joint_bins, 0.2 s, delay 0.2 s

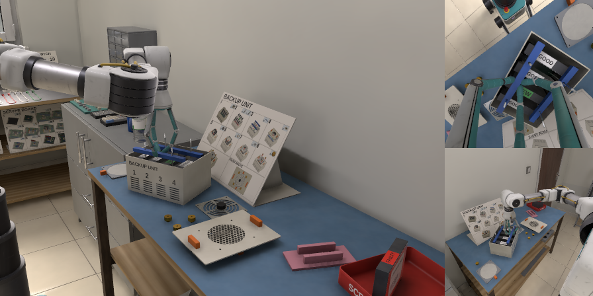R joints 78 46 -82 119 83 -95 44, 502 -162 967, -4 -2 -100, 88 47 -5, 12, tips 0 -17 199, 7 8 197, -7 8 197. Torso joints 416. Base. Camera -37 -1368 1463, 51 79 -35, 84 -54 1

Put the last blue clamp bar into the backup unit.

127 128 127 127 126 129 128 0 128 128 128 128 128 128 128 128 128 128 128 128 128
